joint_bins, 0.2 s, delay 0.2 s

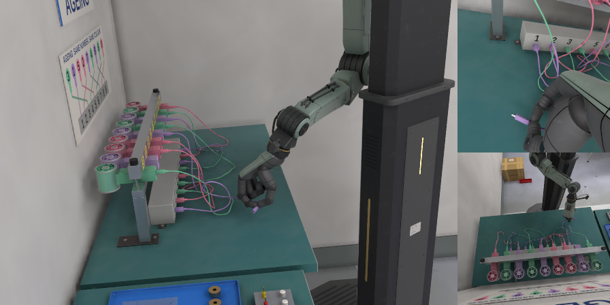R joints -104 -10 93 -24 -66 89, 35 401 36, -30 14 -94, 86 46 -21, 0, tips 22 46 129, 25 64 131, 8 54 76, -14 52 67. Torso joints 841. Base. Camera -986 1089 713, 80 -47 -38, -53 -84 -7

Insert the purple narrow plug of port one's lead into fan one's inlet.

135 123 142 119 105 158 0 128 128 128 128 128 128 128 128 128 128 128 128 128 128 128 128
